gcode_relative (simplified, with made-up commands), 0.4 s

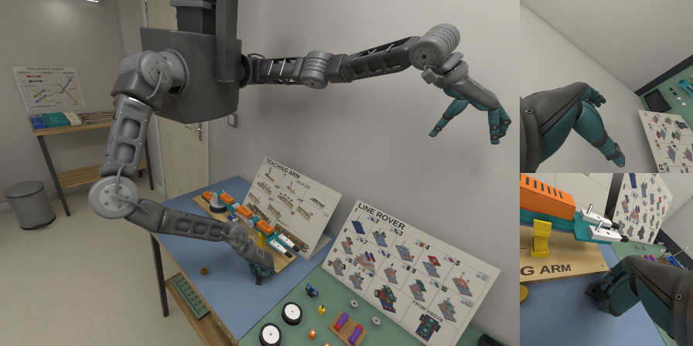R 396 -138 865, -1 0 -100, 87 49 -1, 18, tips 15 29 124, 24 62 125, 7 62 125, -10 40 64. L 790 54 1452, 14 25 -96, -99 2 -14, 96, tips 15 12 123, 21 -106 124, 4 -106 125, -13 -107 122. Base. Camera 633 -673 1591, -41 78 -47, 85 51 10

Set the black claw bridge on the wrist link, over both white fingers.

T1 G91 G1 X0.7 Y1.9 Z54.8 A0.0 B0.0 C-0.5 S3.4
T1 M100 (index) -0.3 -1.0 0.2
T1 M100 (middle) -0.9 -1.2 0.2
T1 M100 (ring) 0.0 0.1 -4.2
